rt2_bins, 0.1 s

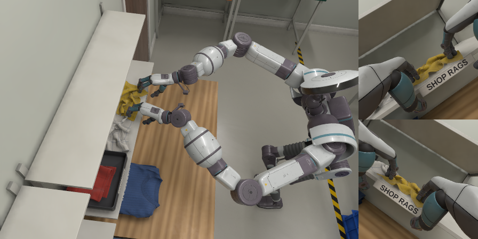R 1028 -38 1081, 57 9 -82, 81 12 58, 59, tips 21 18 153, 30 97 155, 6 98 155. L 1046 133 1077, 57 -10 -82, -80 13 -58, 68, tips 21 -14 153, 29 -102 155, 6 -102 155. Base. Camera 839 926 2194, 0 -59 -81, -99 -9 7

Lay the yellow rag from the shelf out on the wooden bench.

0 128 128 127 128 128 128 130 128 128 128 128 128 128 128 128 128 128 128 128 128 128 128 110 128 128 128 128 128 128 128 128 128 128 128 128
